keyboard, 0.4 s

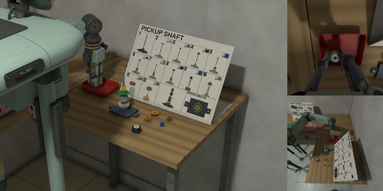R -194 909 1776, 0 100 0, 83 0 -56, 30. Base. Camera 953, 1 48 88, 100 -1 0

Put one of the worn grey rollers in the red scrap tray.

> f15 s1 x30
